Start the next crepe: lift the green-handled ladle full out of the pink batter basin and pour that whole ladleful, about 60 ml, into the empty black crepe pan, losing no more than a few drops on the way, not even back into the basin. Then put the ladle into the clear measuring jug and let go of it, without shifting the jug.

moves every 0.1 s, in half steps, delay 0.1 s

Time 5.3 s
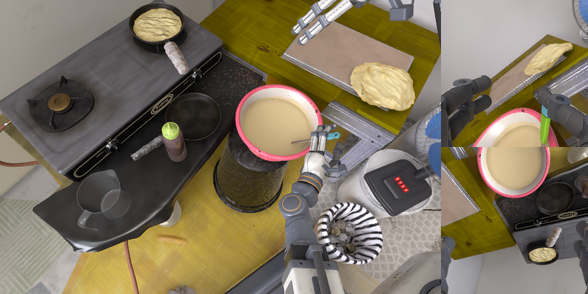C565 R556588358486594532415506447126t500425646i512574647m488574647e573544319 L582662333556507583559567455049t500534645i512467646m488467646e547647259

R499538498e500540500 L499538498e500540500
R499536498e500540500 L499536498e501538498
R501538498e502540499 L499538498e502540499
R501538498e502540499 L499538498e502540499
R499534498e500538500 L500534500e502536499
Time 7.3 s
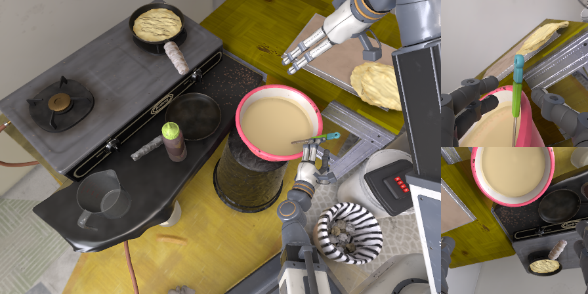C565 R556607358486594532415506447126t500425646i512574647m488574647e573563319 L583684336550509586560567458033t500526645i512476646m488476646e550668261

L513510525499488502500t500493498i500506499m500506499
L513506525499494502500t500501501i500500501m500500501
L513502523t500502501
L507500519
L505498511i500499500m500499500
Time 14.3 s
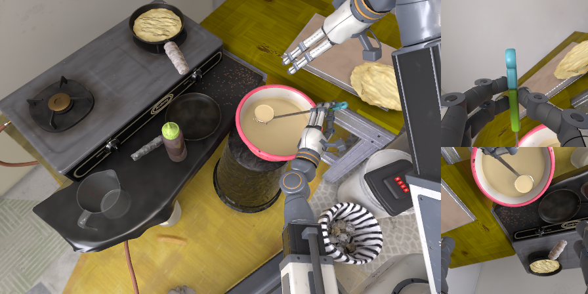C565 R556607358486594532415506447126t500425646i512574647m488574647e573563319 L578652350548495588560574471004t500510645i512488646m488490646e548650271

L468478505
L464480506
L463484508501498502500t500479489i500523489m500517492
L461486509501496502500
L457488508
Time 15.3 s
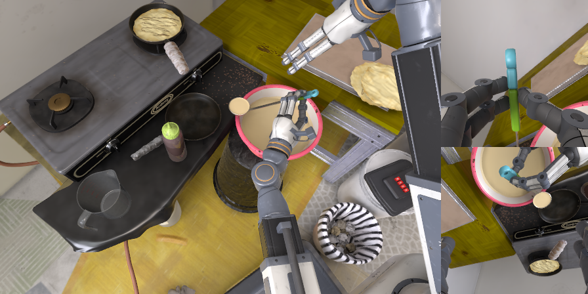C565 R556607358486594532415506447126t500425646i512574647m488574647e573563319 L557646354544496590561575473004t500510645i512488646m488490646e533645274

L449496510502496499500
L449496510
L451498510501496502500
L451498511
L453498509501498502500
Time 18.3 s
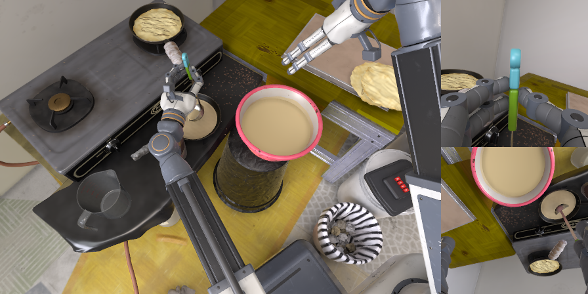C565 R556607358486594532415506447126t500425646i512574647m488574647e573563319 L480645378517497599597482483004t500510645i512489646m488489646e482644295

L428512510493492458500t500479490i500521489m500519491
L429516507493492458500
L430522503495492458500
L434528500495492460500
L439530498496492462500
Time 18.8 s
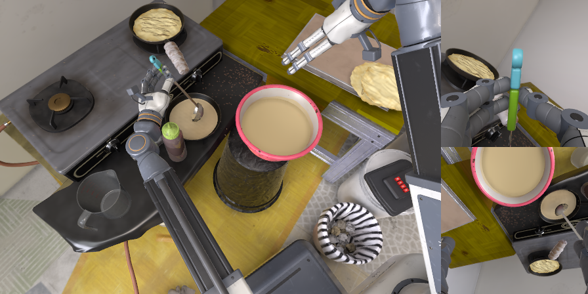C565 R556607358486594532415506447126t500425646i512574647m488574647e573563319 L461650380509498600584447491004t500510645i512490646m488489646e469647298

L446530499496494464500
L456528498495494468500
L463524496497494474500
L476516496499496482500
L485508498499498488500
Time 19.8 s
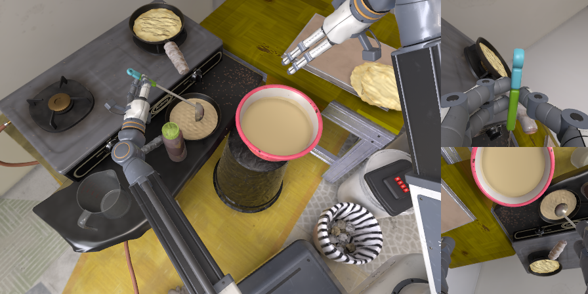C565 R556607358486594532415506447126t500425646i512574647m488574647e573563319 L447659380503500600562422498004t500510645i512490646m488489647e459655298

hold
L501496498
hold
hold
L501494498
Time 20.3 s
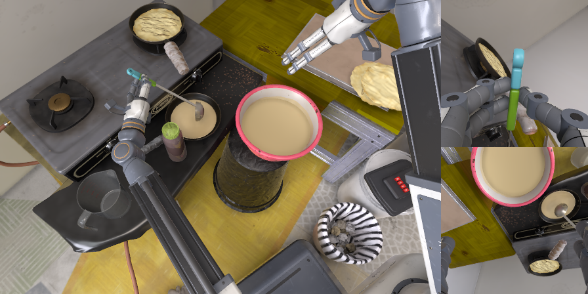C565 R556607358486594532415506447126t500425646i512574647m488574647e573563319 L447659380503499600562422498004t500510645i512490646m488489647e459655298

hold
hold
hold
Lt500478489i500519490m500520490
hold
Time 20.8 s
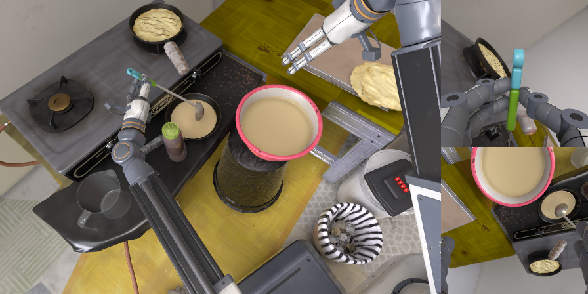C565 R556607358486594532415506447126t500425646i512574647m488574647e573563319 L447659380503499600562422498004t500510645i512490646m488489647e459655298

hold
hold
hold
hold
hold
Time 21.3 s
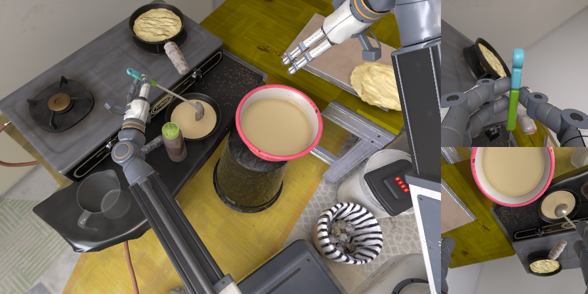C565 R556607358486594532415506447126t500425646i512574647m488574647e573563319 L447659380503499600562422498004t500510645i512490646m488489647e459655298

hold
hold
L506490498501500502500
L508484498501500504500
L513472496500502508500
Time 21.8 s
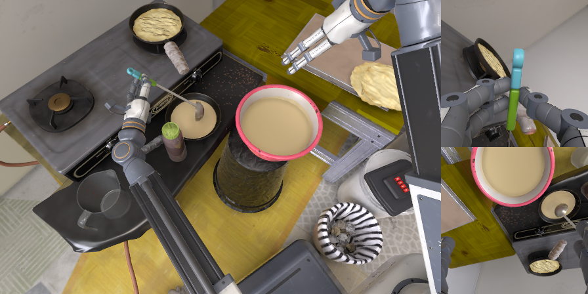C565 R556607358486594532415506447126t500425646i512574647m488574647e573563319 L447658380503499600563423498004t500510645i512490646m488489647e459654298

L519460495501502512500
L529444494501500518500
L538434494503500524500
L548418493502500531500
L554410491503500534500
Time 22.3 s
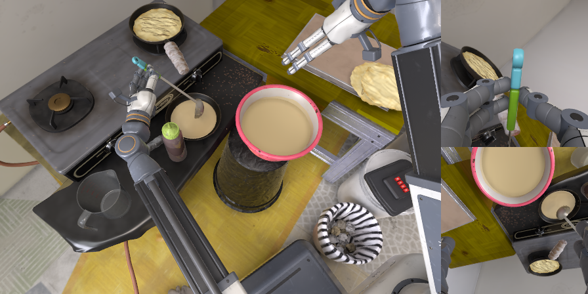C565 R556607358486594532415506447126t500425646i512574647m488574647e573563319 L454646379504499600575434496004t500510645i512490646m488489647e465645297

L561402489504500536500
L563400489504500538500
L565398486504500538500
L564398484504500538500
L559400473503500541500
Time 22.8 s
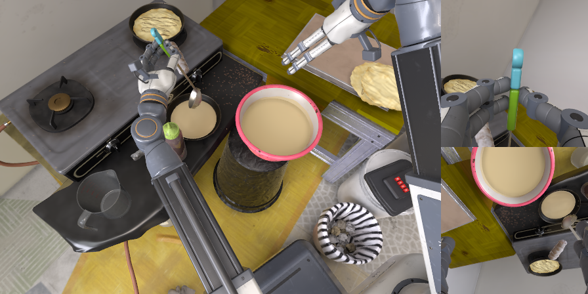C565 R556607358486594532415506447126t500425646i512574647m488574647e573563319 L470621376504497600593463496004t500510645i512490646m488489647e478626293

L549402461503502541500
L528408438504502538500
L509418419504502536500
L478440400503502532500
L454464388503502524500
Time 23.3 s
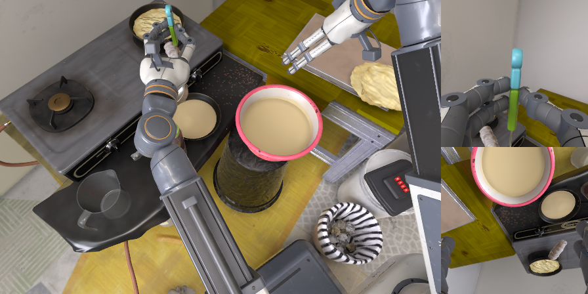C565 R556607358486594532415506447126t500425646i512574647m488574647e573563319 L478598362506497600600497494004t500510645i512490646m488489646e487607281

L433482386502502514500
L423492388502502508500
L416498393501502504500
L417502394501502504500
L417506394
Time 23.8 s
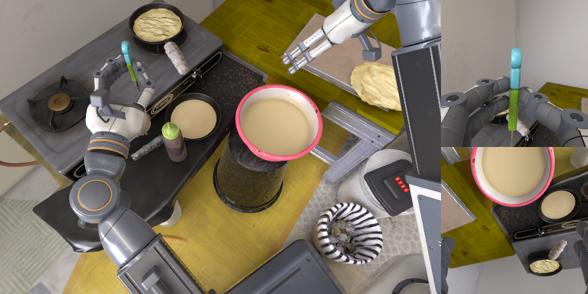C565 R556607358486594532415506447126t500425646i512574647m488574647e573563319 L460595332508497600599508493004t500510645i512490646m488489646e473604256

L417516396501502502500
L421526402
L427536410
L440544425
L450548441
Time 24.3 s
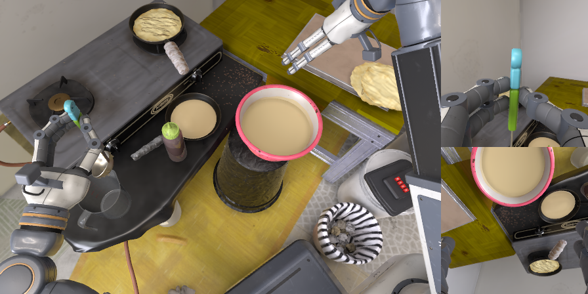C565 R556607358486594532416506447126t500425646i512574647m488574647e573563319 L439602307509496600599509492004t500510645i512490646m488489646e456609235

L466546460
L477540471
L487528483
L491518490
hold
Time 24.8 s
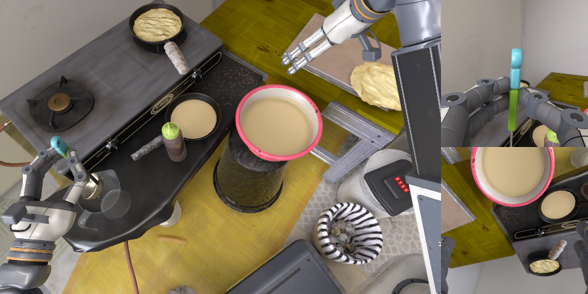C565 R556607358486594532416506447126t500425646i512574647m488574647e573563319 L432613298509496600599509492004t500510645i512490646m488489646e449618226

L501500498499500502500
hold
L501496498
hold
hold
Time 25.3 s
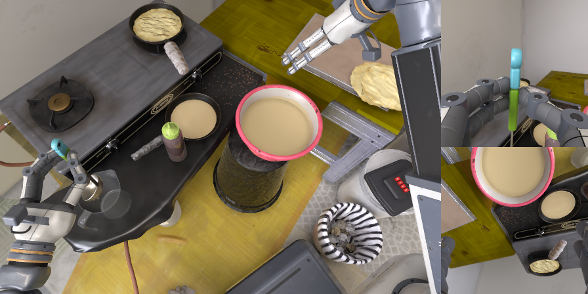C565 R556607358486594532415506447126t500425646i512574647m488574647e573563319 L432614298509497600599510492004t500510645i512490646m488489646e449619226

hold
hold
hold
hold
hold
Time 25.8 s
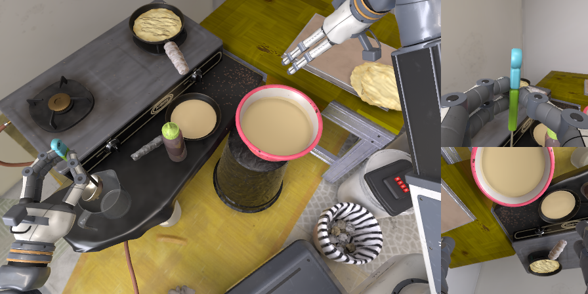C565 R556607358486594532415506447126t500425646i512574647m488574647e573563319 L432614298509497600599510492004t500510645i512490646m488489646e449619226

hold
hold
Li500519491m500520489
L500506500
L498520501
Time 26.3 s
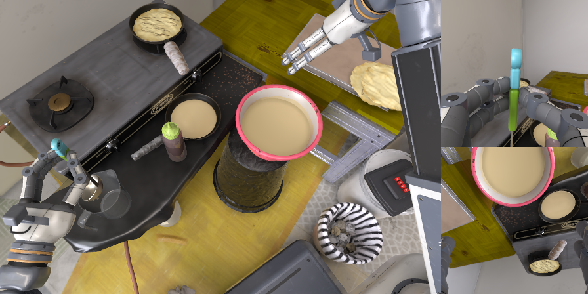C565 R556607358486594532415506447126t500425646i512574647m488574647e573563319 L432614298509497600599510492004t500511645i512489646m488490646e449618226

R500498500 L499542502
L499566502
L499584502
L500592500
L499592498
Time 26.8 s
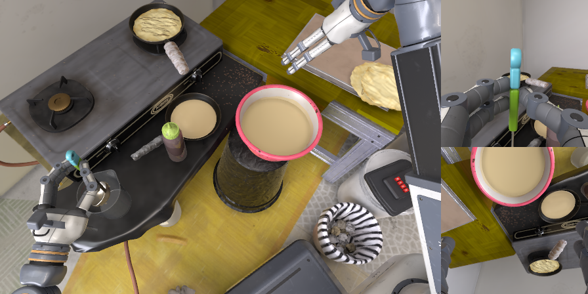C565 R556607358486594532416506447126t500425646i512574647m488574647e573563319 L431630299509497600599510492004t500511645i512489646m488490646e448630227

L501586498
L502576499
L502562499
L500548500
L499534498
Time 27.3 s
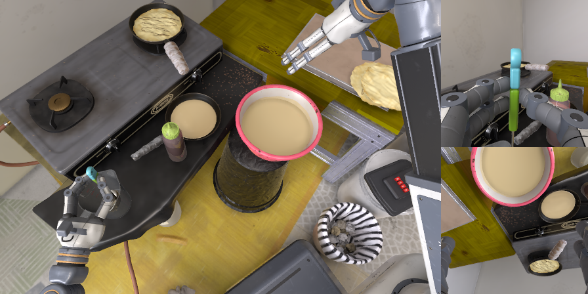C565 R556607358486594532415506447126t500425646i512574647m488574647e573563319 L431651299509497600599510492004t500511645i512489646m488490646e448647227

L502520499
L502508499
hold
hold
hold
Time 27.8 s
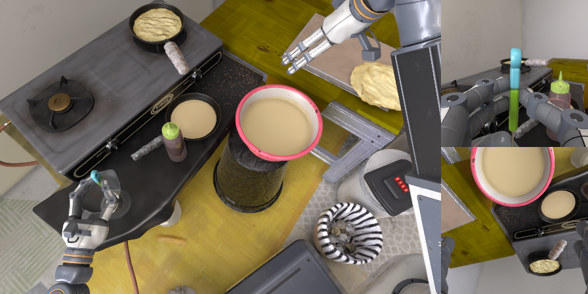C565 R556607358486594532415506447126t500425646i512574647m488574647e573563319 L431655299509497600599510492004t500511645i512489646m488490646e448652227

hold
L499498498
L499500498
L500504500
L502506499
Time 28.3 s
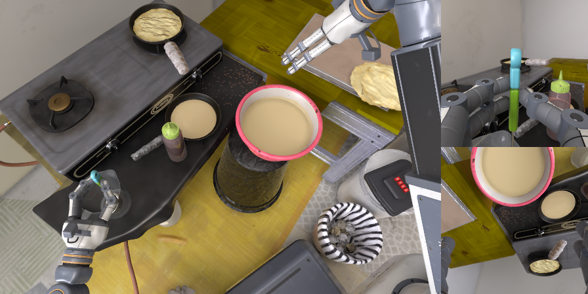C565 R556607358486594532415506447126t500425646i512574647m488574647e573563319 L431655299509497600599510492004t500511645i512489646m488490646e448652227

L502506499
L500496500
L500496500
hold
hold
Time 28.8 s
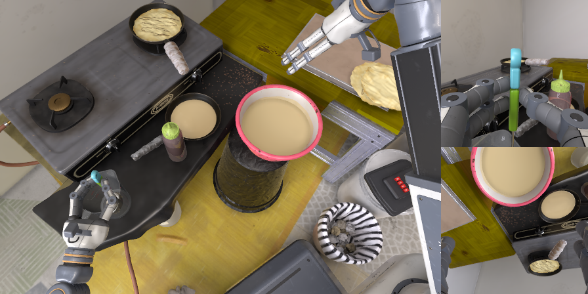C565 R556607358486594532415506447126t500425646i512574647m488574647e573563319 L431656299509497600599510492004t500511645i512489646m488490646e448653227

hold
hold
hold
L510500497501500504500
L518502497500500508500
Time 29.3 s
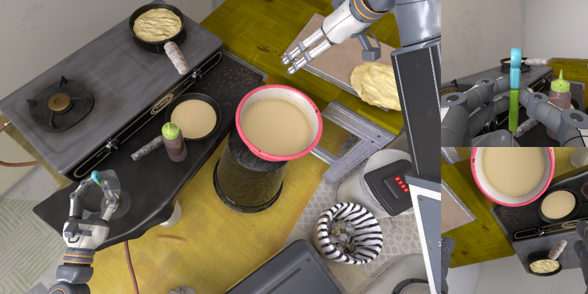C565 R556607358486594532415506447126t500425646i512574647m488574647e573563319 L431656299509497600599510492004t500511645i512489646m488490646e448653227

L522502496501500510500
L522502496501500512500t500483491i500514493m500515493
L516502498t500494498i500505498m500505498
L510500499501500504500t500501500i500499500m500499500
L506500500501500504500t500502500i500498500m500498500
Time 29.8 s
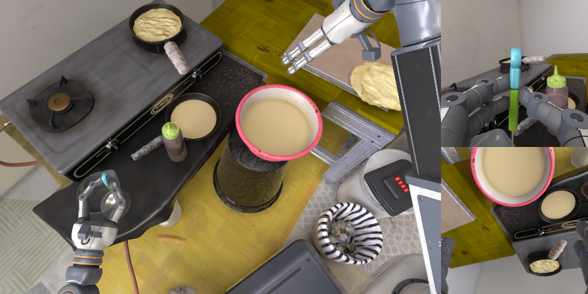C565 R556607358486594532415506447126t500425646i512574647m488574647e573563319 L435657298509497600598518492005t500511645i512489646m488489646e452653226

L508500498500502506500t500503500i500497500m500497500
L510500497t500504500i500496500m500496500
L510500497501500504500t500513500i500489500m500488500
Lt500516499i500485500m500485500
L502498499501500502500m500487500
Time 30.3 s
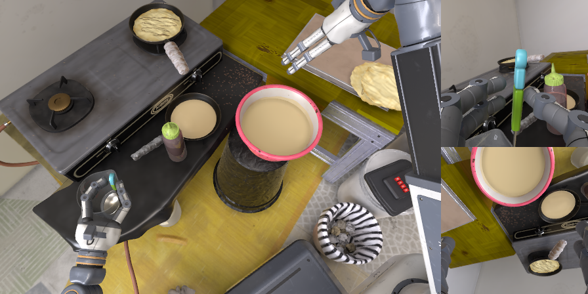C565 R556607358486594532415506447126t500425646i512574647m488574647e573563319 L438658298509497600597522492024t500521646i512481646m488480646e454654226

Lt500507500i500492500
Lt500501500i500498500m500499500
hold
L501496496t500509500i500491500m500491500
L501494489t500512500i500488500m500487500
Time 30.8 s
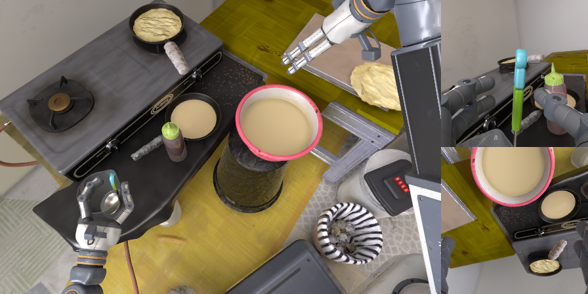C565 R556607358486594532415506447126t500425646i512574647m488574647e573563319 L438658298509497600597522492042t500530645i512471646m488472646e454654226

L500492477m500489500
L497488466
L496480462
L498470461
L499464465
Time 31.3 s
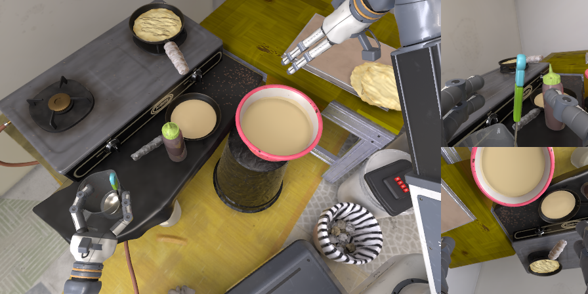C565 R556607358486594532415506447126t500425646i512574647m488574647e573563319 L437655291509497600597522492065t500542645i512460646m488460646e454652221

L498462469
L497466476
L499474482
L499484490
hold
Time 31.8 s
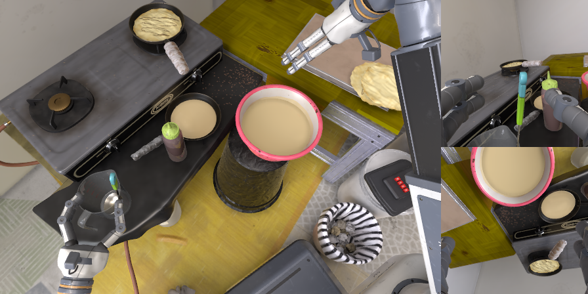C565 R556607358486594532415506447126t500425646i512574647m488574647e573563319 L436647284509497600597522492065t500542645i512459646m488460646e454646215

hold
hold
hold
hold
hold
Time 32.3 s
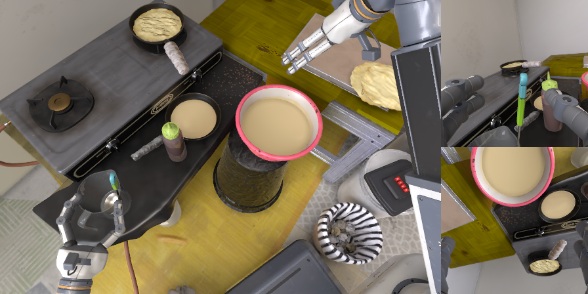C565 R556607358486594532416506447126t500425646i512574647m488574647e573563319 L436647284509497600597522492065t500542645i512459646m488460646e454645214

hold
hold
hold
hold
hold
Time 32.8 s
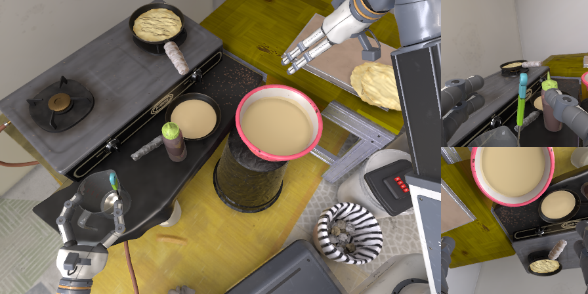C565 R556607358486594532415506447126t500425646i512574647m488574647e573563319 L436647284509497600597522492065t500542645i512459646m488460646e454645215

hold
hold
hold
hold
hold
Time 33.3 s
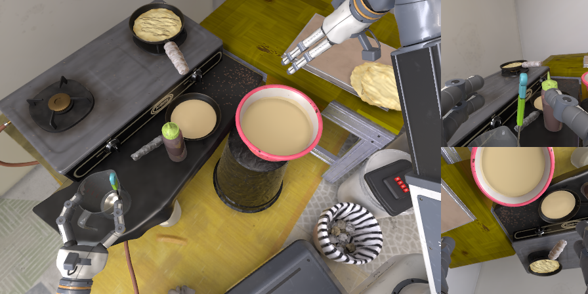C565 R556607358486594532415506447126t500425646i512574647m488574647e573563319 L436647284509497600597522492065t500542645i512459646m488460646e454645215

hold
hold
hold
hold
hold
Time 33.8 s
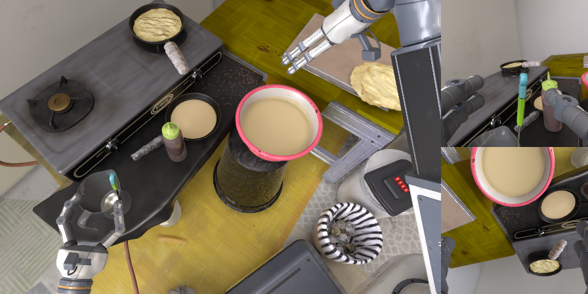C565 R556607358486594532415506447126t500425646i512574647m488574647e573563319 L436647284509497600597522492065t500542645i512459646m488460646e454645215

done
